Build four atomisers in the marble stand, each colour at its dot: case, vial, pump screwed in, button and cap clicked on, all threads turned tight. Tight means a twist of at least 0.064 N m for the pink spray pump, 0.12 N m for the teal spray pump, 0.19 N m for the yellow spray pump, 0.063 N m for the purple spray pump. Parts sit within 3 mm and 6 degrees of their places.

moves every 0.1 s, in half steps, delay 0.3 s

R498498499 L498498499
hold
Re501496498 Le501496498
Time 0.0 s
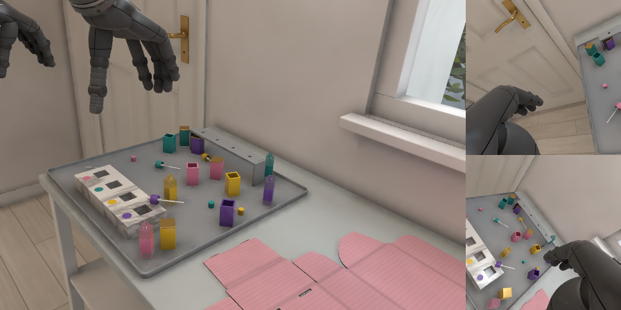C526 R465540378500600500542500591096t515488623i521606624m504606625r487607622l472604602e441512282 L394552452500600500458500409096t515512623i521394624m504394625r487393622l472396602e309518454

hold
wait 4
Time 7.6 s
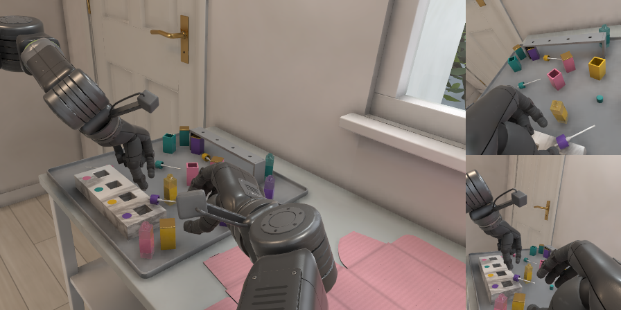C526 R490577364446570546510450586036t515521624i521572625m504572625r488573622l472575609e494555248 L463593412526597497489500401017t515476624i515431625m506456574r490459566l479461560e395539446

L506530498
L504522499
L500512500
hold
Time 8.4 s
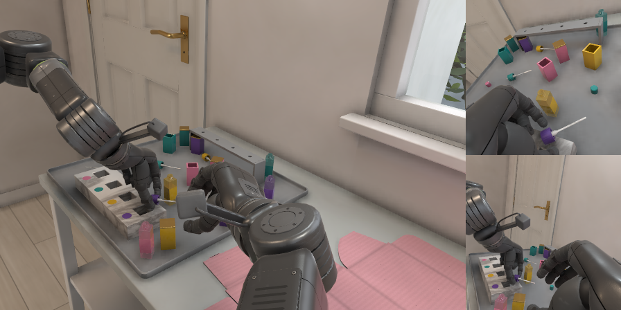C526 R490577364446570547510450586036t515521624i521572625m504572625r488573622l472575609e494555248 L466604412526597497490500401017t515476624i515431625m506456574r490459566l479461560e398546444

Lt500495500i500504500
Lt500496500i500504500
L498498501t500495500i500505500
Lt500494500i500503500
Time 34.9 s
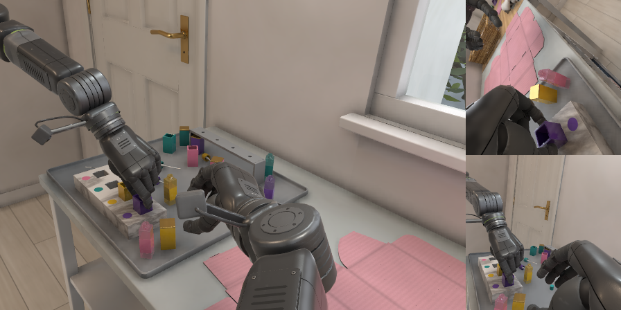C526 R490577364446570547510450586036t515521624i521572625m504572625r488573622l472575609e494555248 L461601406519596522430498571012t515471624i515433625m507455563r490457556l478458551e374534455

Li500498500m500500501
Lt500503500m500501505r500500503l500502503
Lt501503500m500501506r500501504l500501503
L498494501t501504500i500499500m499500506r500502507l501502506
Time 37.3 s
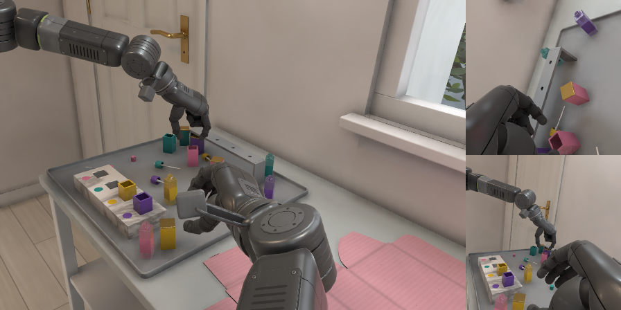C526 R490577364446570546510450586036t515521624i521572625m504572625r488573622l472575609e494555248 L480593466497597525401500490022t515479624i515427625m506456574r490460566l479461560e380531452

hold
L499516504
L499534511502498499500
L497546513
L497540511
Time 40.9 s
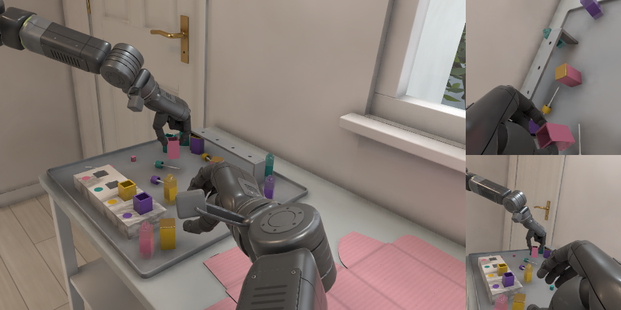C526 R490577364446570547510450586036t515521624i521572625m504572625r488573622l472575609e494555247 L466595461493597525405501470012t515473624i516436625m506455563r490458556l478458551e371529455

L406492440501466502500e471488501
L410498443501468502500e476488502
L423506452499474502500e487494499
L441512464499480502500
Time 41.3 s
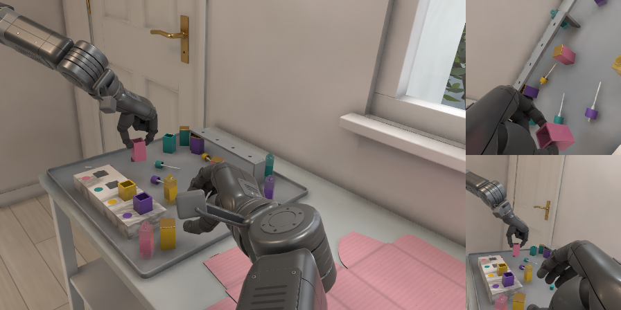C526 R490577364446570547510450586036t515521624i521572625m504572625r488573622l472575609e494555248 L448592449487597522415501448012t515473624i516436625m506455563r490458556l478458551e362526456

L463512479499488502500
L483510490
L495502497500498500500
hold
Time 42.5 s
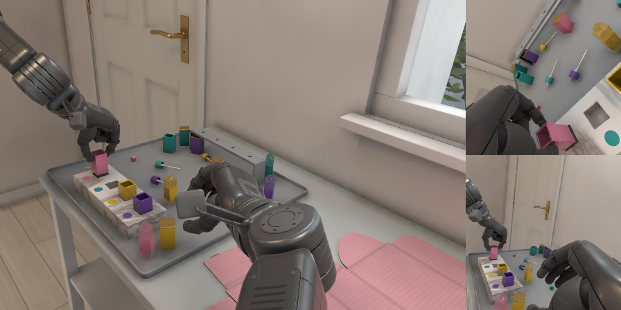C526 R490577364446570546510450586036t515521624i521572625m504572625r488573622l472575609e494555248 L432596439480596520427499432012t515473624i516436625m506455563r490458556l478458551e360526456

L498520501
L498518501
L498512499
hold
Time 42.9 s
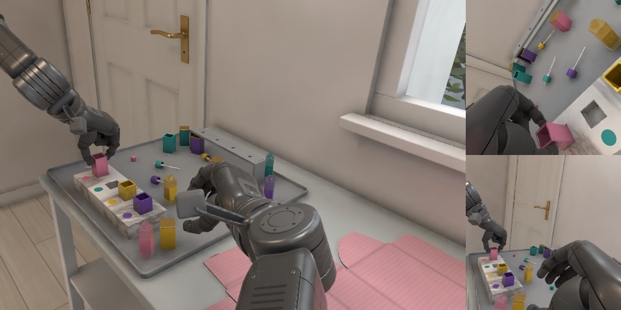C526 R490577364446570547510450586036t515521624i521572625m504572625r488573622l472575609e494555248 L431598439480596520427500432012t516473624i516436625m506455563r490458556l478458551e361527456

L498502499
hold
hold
hold
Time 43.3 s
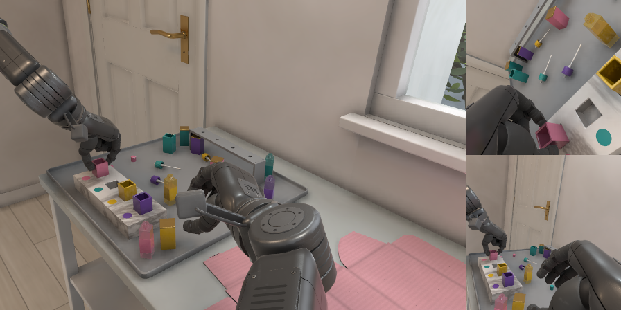C526 R490577364446570546510450586036t515521624i521572625m504572625r488573622l472575609e494555248 L431601439480596520427500432012t516473624i516436625m506455563r490458556l478458551e361529456

Lt501492498i501506498
Lt500499500i500501500
Lt500501500i500499500
Lt500502500i500499500
Lt500502500i500498500
Lt500503500i500498500
Lt500503500i500497500
Li500497500m500501505r500502503l500500502
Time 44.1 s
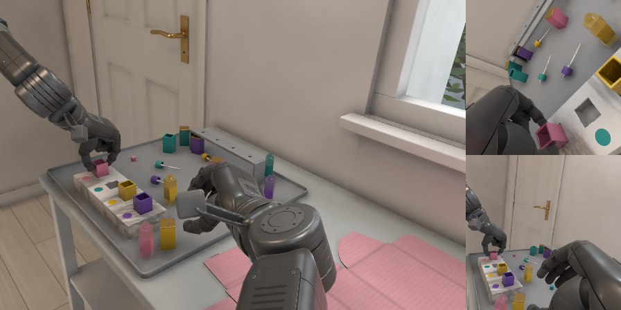C526 R490577364446570546510450586036t515521624i521572625m504572625r488573622l472575609e494555248 L431601439480596520427499432015t515475624i515434625m506455563r490458556l478458551e362529456

Li500497500m500502507r500501506l501502505
Lm500502508r500501505l500501503
L499486502t500501500i500498500m500500506l501502505
L502466506500504500500m500499504r500500502
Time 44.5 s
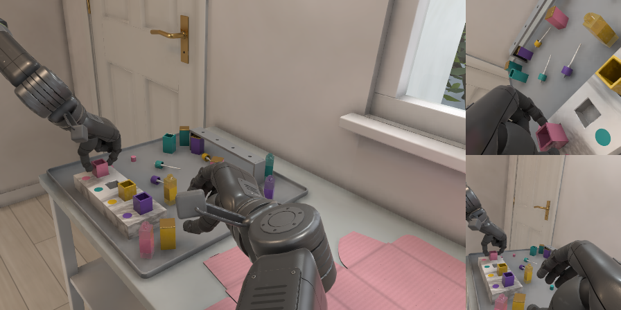C526 R490577364446570546510450586036t515521624i521572625m504572625r488573622l472575609e494555248 L431601439480596520427500432020t515478624i515431625m506455564r490459557l478458552e361529456

L511452520500514500500t500501500r500500502e478472495
L526456543500526500500r500500502l500500502
L534470559499536498500m500500501r500500502
L538480565499540498500r500500502
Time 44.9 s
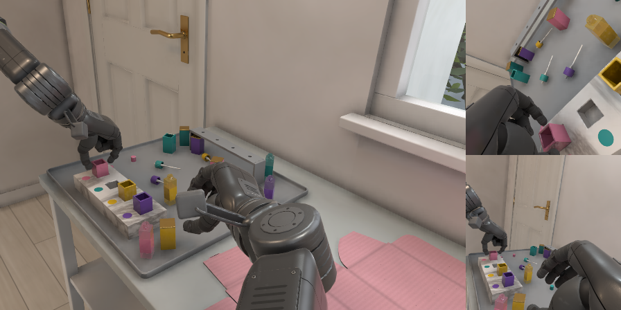C526 R490577364446570546510450586036t515521624i521572625m504572625r488573622l472575609e494555248 L432599439480596520426499432021t515478624i515428625m506457573r490460562l479461558e361528456

L535486563499540498500r500500502
L537488561499540498500
L534490559499540498500e484504500
L534492557499540498500e492502500
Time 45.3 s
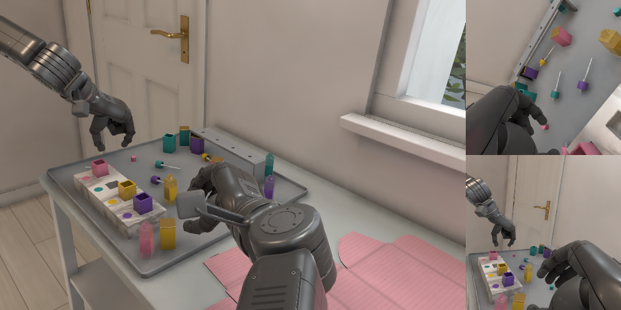C526 R490577364446570547510450586036t515521624i521572625m504572625r488573622l472575609e494555248 L438593449485596524414499449022t515479624i515428625m506456574r490460565l478461559e353526456

L533494555499540498500e498502501
L533496555498542499500e504504501
L534496557500542500500
L535496561499540498500
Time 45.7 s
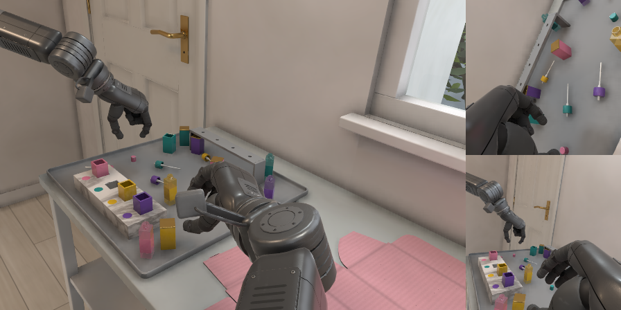C526 R490577365446570547510450586036t515521624i521572625m504572625r488573622l472575609e494555248 L446591460492596526404499473022t515479624i515428625m506456574r490460566l478461560e350526456

L537502563499540498500
L538504565499540498500
L536510559500538500500
L527516549500530500500
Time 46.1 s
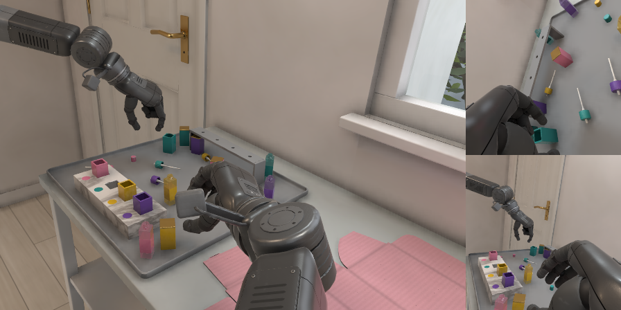C526 R490577364446570547510450586036t515521624i521572625m504572625r488573622l472575609e494555248 L453590471499596526400499500022t515479624i515428625m506456574r490460566l478461560e353528457

L518516530500520500500
L507508513501510498500
L501498502
hold
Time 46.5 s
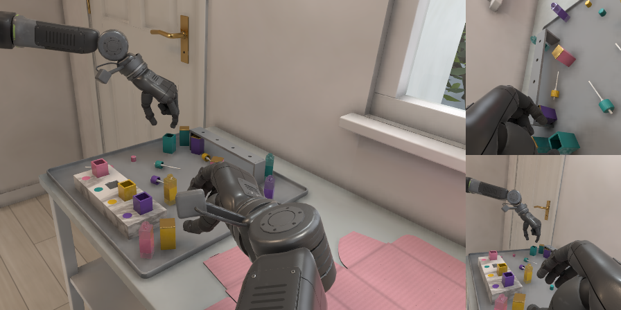C526 R490577365446570546510450586036t515521624i521572625m504572625r488573622l472575609e494555248 L460593483506597524403500523022t515479624i515428625m506456574r490460566l478461560e361535457

L498498501500500500500
hold
hold
L498498499
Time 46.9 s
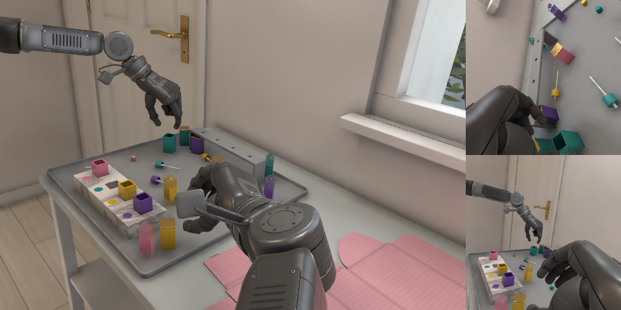C526 R490577364446570546510450586036t515521624i521572625m504572625r488573622l472575609e494555248 L461594485508597525404501528022t515479624i515428625m506456574r490460566l478461560e363537457

hold
L496508501
L498526507
L499542511
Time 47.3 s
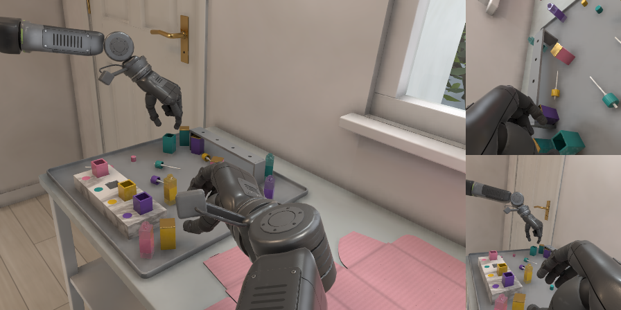C526 R490577365446570546510450586036t515521624i521572625m504572625r488573622l472575609e494555248 L462594485508597524404500528022t515479624i515428625m506456574r490460566l478461560e363538457

L501542510e515518500
L500534508
L500524508
L499516504
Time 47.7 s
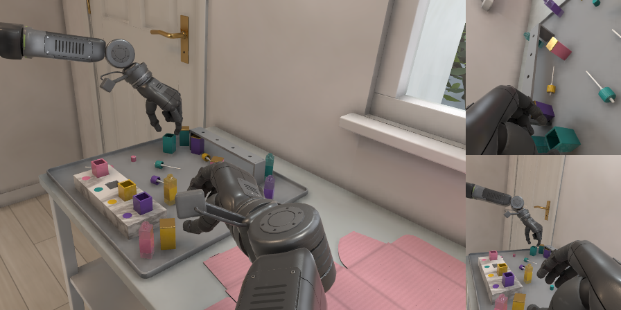C526 R490577365446570546510450586036t515521624i521572625m504572625r488573622l472575609e494555248 L462600486507597524404500528022t515479624i515428625m506456574r490460566l478461560e364540457

hold
hold
L499498498
Lt500496500i500505500
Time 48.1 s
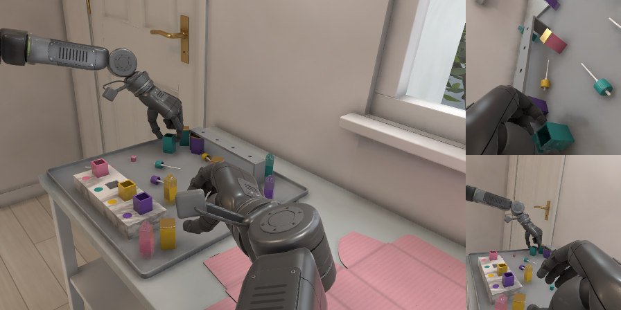C526 R490577365446570546510450586036t515521624i521572625m504572625r488573622l472575609e494555248 L462605488507597524404500528022t515479624i515428625m506456574r490460566l478461560e365543457

hold
Lt500496500i500505500
Lt500496500i500505500
Li500505500
Lt500499500i500503500
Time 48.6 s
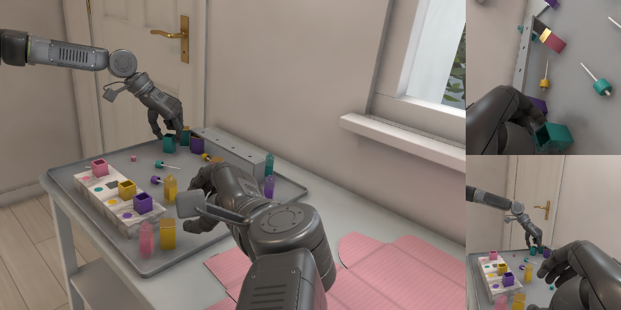C526 R490577364446570546510450586036t515521624i521572625m504572625r488573622l472575609e494555248 L462605487507597524404500528017t515476624i516431625m507456574r490460566l478461560e365543457

Lt500496499i500505498r500500499
Lt500490498i501510497m500500497r500500497l501500497
Lt501486496i502513496
Lm500500497r500500497
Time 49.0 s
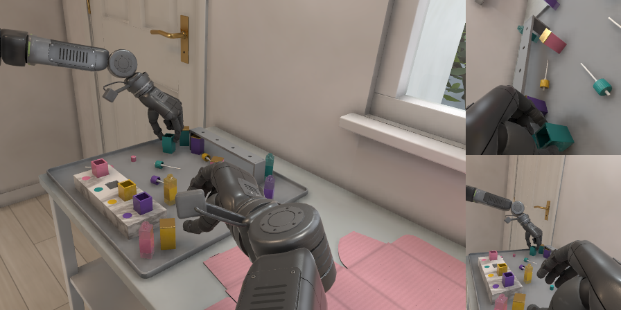C526 R490577364446570546510450586036t515521624i521572625m504572625r488573622l472575609e494555248 L462605487508597524404500528014t515474624i515434626m507456574r490460566l478461560e365543457

Lt501486496i502513496m500500497r500500497l501499497
Lm500500497
Lm500500497r500500497l500500498
Lm500500497r500499497l500500498
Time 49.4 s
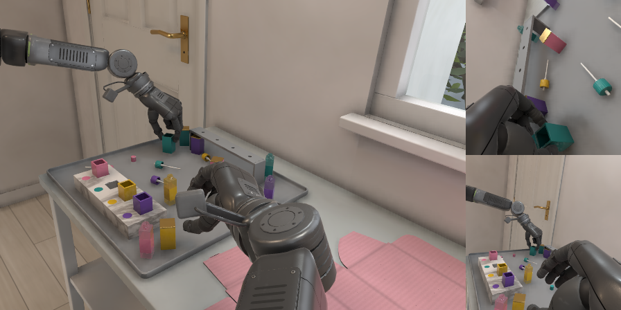C526 R490577365446570546510450586036t515521624i521572625m504572625r488573622l472575609e494555248 L462605487507597524404500528012t515473624i516436625m507456571r490460563l479461557e365543457

hold
Lm500500497r500499498l500499498
hold
hold
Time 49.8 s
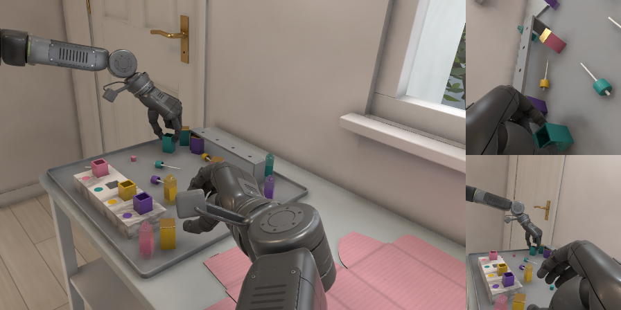C526 R490577365446570546510450586036t515521624i521572625m504572625r488573622l472575609e494555248 L462605487507597524404500528012t515473624i516436625m507456567r490460559l479460554e365543457

Lm500499498r500499499l500499499
L499496498
hold
Lr500499499
hold
L498494499
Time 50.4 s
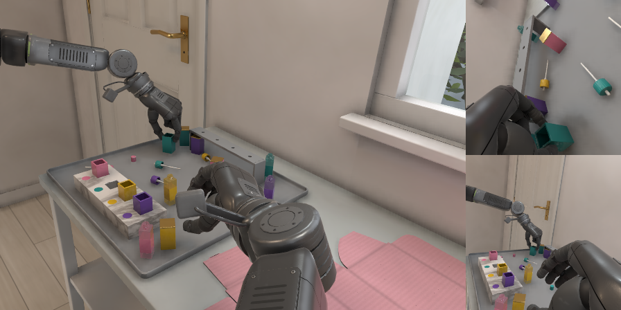C526 R490577365446570546510450586036t515521624i521572625m504572625r488573622l472575609e494555248 L462605487507597524404500528012t515473624i515436625m507455563r490458557l478458551e365543457

L496478493500496500500
L491462482500490500500
L484456455500478500500
L475462430500468500500
L471470415501462502500e465430495
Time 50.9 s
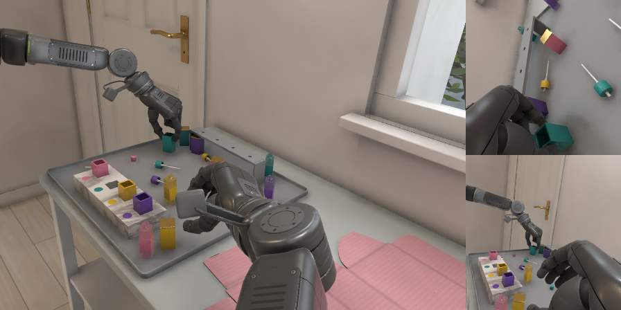C526 R490577365446570546510450586036t515521624i521572625m504572625r488573622l472575609e494555248 L462604487507597524404500527012t515473624i515436625m507455563r490457556l478458551e365542457

L471478415501460502500e475438492
L473482420500460500500e490454492
L473486422498458499500e492468494
L474488424498458501500
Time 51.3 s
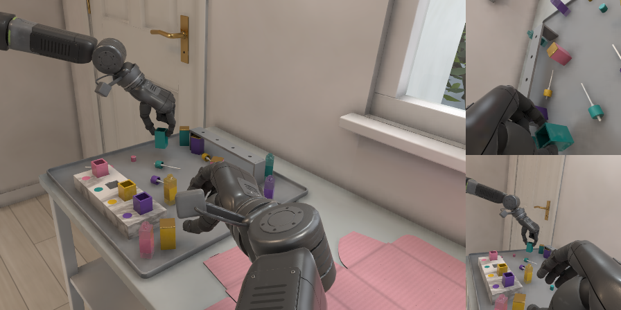C526 R490577364446570546510450586036t515521624i521572625m504572625r488573622l472575609e494555248 L458596476502597526400500509012t515473624i515436625m507455563r490457556l478458551e358531457

L476486426500458500500
L476488426500458500500
L474490424499458498500
L473492422500458500500
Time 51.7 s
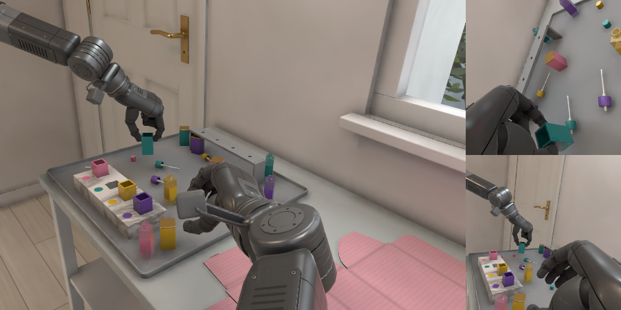C526 R490577364446570546510450586036t515521624i521572625m504572625r488573622l472575609e494555248 L453594461495597525401500483012t515472624i515436625m507455563r490457556l478458551e356524456

L473494420500458500500e551480491
L472496418500460500500e558478483
L472502418498462501500e564482483
L476508432498470501500
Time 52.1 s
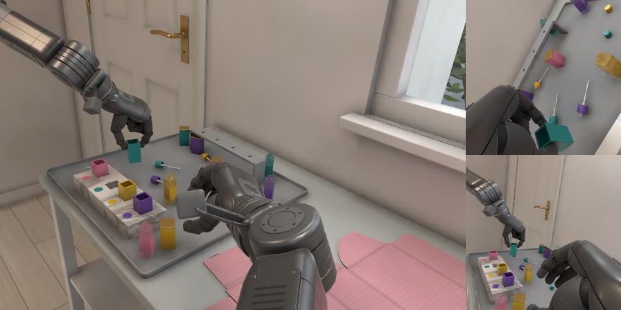C526 R490577364446570546510450586036t515521624i521572625m504572625r488573622l472575609e494555248 L448592446489597523410500457012t515472624i515436625m507455563r490457556l478458551e361522455

L480514449499478502500
L488512472501488502500
L495504489500494500500
hold
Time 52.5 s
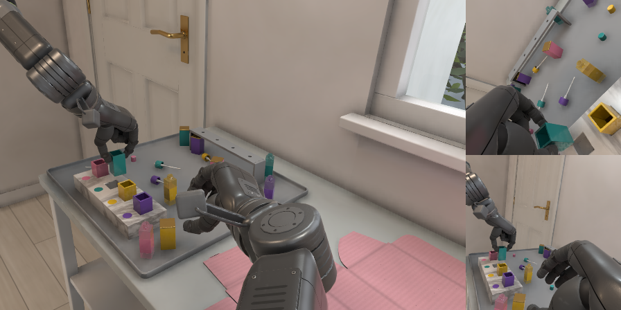C526 R490577364446570547510450586036t515521624i521572625m504572625r488573622l472575609e494555248 L443593431484597520423500436012t515472624i515436625m507455563r490457556l478458551e372519452

L496498501
hold
L498502501
L499506502502496501500
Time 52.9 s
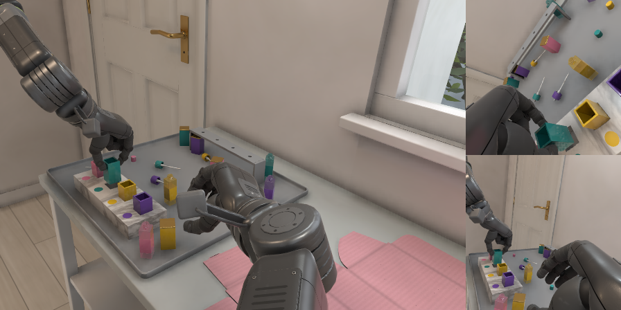C526 R490577364446570546510450586036t515521624i521572625m504572625r488573622l472575609e494555248 L442594427483597519427500432012t515472624i515436625m507455563r490457556l478458551e376519451

L499510502
L498510501
L498510501
L498510501
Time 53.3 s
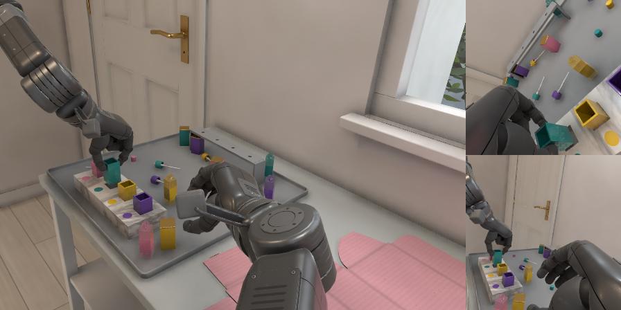C526 R490577364446570547510450586036t515521624i521572625m504572625r488573622l472575609e494555248 L442595428482597519427500431012t515472624i515436625m507455563r490457556l478458551e376520451

L498512501
L498518499
L498520499
L498516501
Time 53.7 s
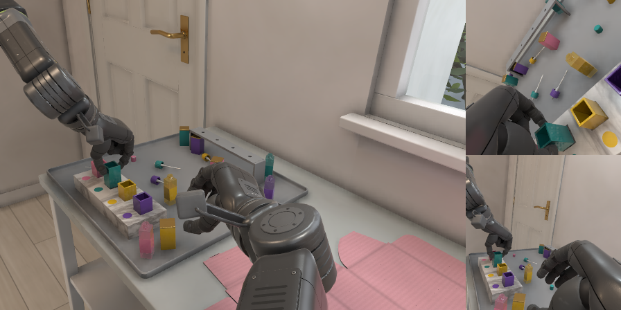C526 R490577364446570547510450586036t515521624i521572625m504572625r488573622l472575609e494555248 L442597428481596520428500431012t515472624i515436625m507455563r490457556l478458551e378521451

L498508501
hold
hold
hold
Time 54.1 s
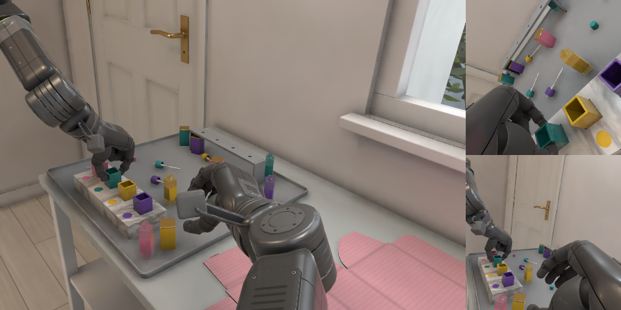C526 R490577364446570546510450586036t515521624i521572625m504572625r488573622l472575609e494555248 L442601428481596520428500431012t515472624i515436625m507455563r490457556l478458551e379523451

Lt501493499i501507499
Lt501500500i500501500
Lt500501500i500499500
Lt500501500i500499500
Lt500502500i500498500
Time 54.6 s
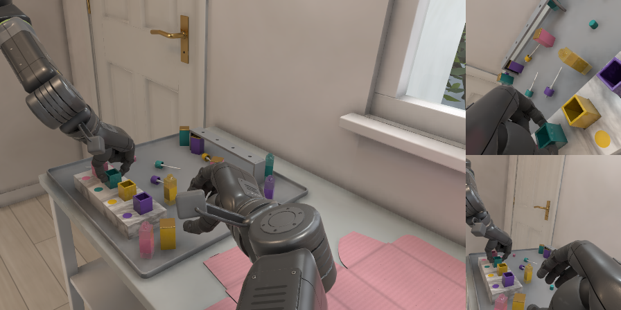C526 R490577364446570547510450586036t515521624i521572625m504572625r488573622l472575609e494555248 L442601428481596520428500431013t515473624i515435625m507455563r490457556l478458551e379524451

Lt500503500i500498500
Lt500503500i500497500
Li500496500m500501505r500502503l500500502
Lm500502507r500502506l500501503
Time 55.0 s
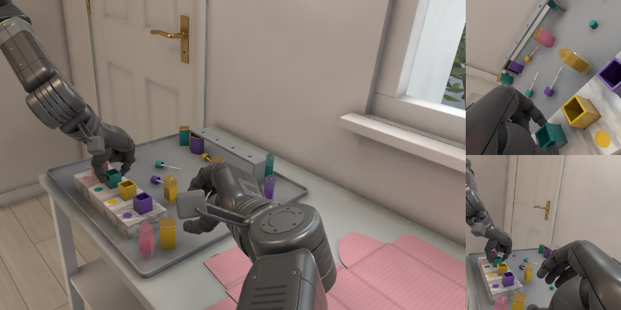C526 R490577364446570547510450586036t515521624i521572625m504572625r488573622l472575609e494555248 L442601428481596520428500431016t515475624i515433626m507455563r490457556l478458551e379524451

Lm500502507r500502506l501503504
L498486501t500497500i500504500m499500507r500501507l501502507e501490496
L500466500t501492499i501509498m499499503r500500503l501501504e495476495
L522450496t500498500i500502500m500499503r500500503l500500503e509470487
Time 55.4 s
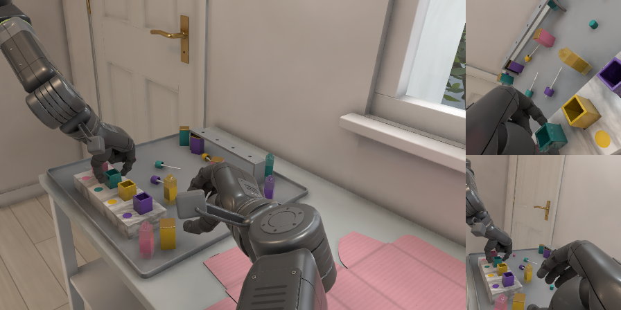C526 R490577364446570547510450586036t515521624i521572625m504572625r488573622l472575609e494555248 L442601428481596520428500431020t515478624i515429626m507457568r490460560l478459554e379524451

L553446490i499498500e532470479
L585450484499498498500t499502501i499497501
L601460482
L603472483t500501500
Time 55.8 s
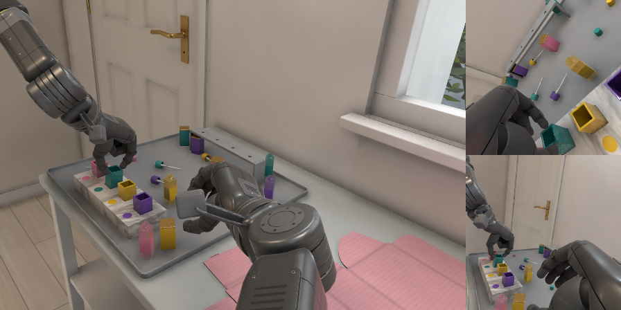C526 R490577364446570547510450586036t515521624i521572625m504572625r488573622l472575609e494555248 L444595427482596520428500431014t515474624i516433625m506457573r490460566l479461559e379520450

L599482484
L581496487498500499500e561508463
L560508490
L532514496
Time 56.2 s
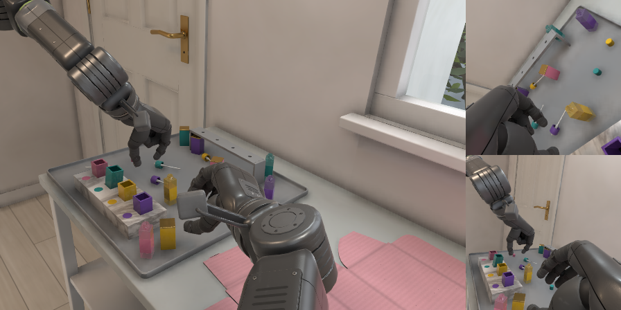C526 R491577364446570546510450586036t515521624i521572625m504572625r488573622l472575609e494555248 L464588424481596519429500430017t515476625i515430626m507457574r490460566l479461559e391518443

L512510499
hold
hold
hold
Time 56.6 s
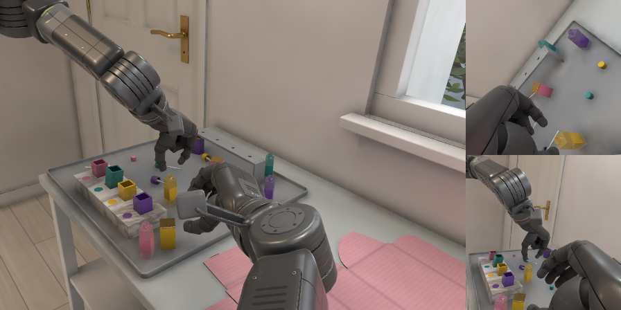C526 R490577364446570547510450586036t515521624i521572625m504572625r488573622l472575609e494555248 L474590422481597518429499430018t515476624i515430626m507457574r490460566l479461559e401520438

L493516504
L490536509
L487546512
L488540509
L491530506
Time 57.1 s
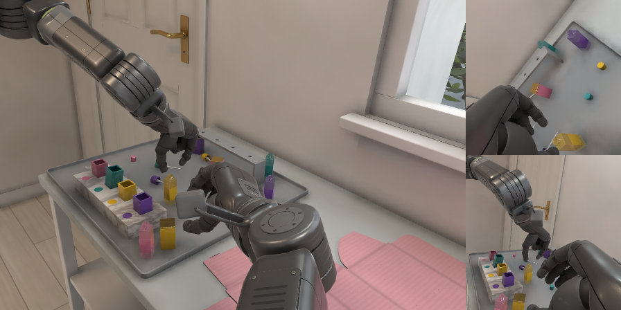C526 R490577364446570547510450586036t515521624i521572625m504572625r488573622l472575609e494555248 L475591422482597518429500430018t515476624i515430626m507457574r490460566l479461559e401521438

L493522504
L496512501
L496504501
hold
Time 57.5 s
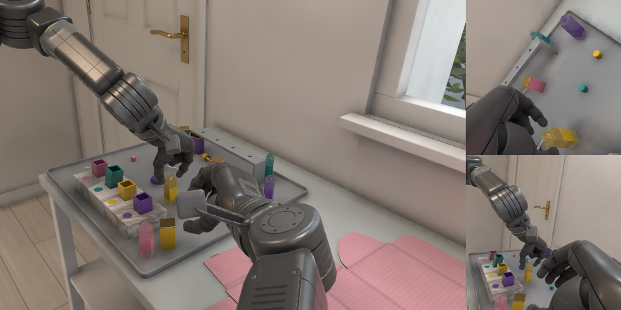C526 R490577364446570546510450586036t515521624i521572625m504572625r488573622l472575609e494555248 L473599424482597518429500430018t515476624i515430626m507457574r490460566l479461559e401525440

Lt500497500i500505499
Lt500495500i500507500
Lt500495500
Lt500496500i501506500
